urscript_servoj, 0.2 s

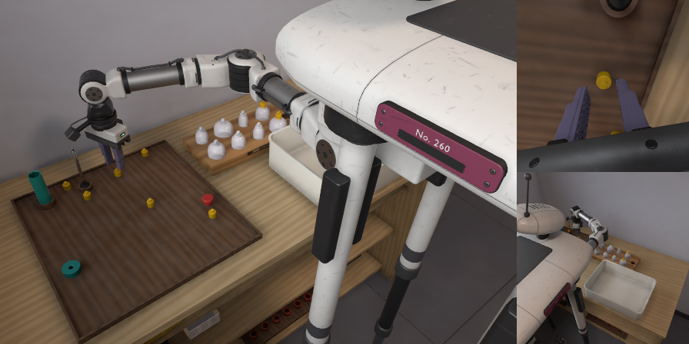R joints 9 91 -92 77 92 -88 -45, 765 300 816, -1 0 -100, 92 39 -1, 31. Torso joints 565. Base. Camera -169 538 1528, 60 -47 -64, -61 -79 1
servoj([0.1553, 1.5935, -1.6143, 1.3522, 1.6060, -1.5396, -0.7795])
rq_move(184)
set_torso([0.565])
set_base([0.000, 0.000, 0.0000])

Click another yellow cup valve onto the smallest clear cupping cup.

servoj([0.1583, 1.5858, -1.6193, 1.3598, 1.5926, -1.5275, -0.7667])
